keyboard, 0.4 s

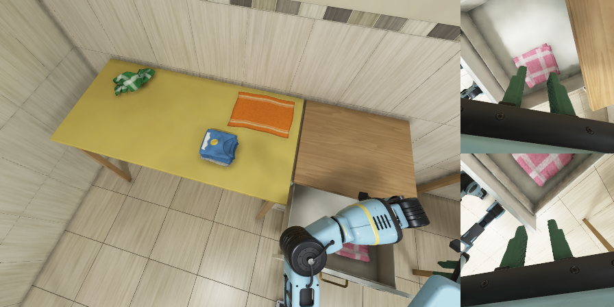R 690 776 -57, 1 100 0, 70 0 71, 31. L 486 779 118, 3 99 12, 78 -10 62, 31. Base. Camera 1787, 0 90 43, 100 1 0

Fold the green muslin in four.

B 0 49 0.0
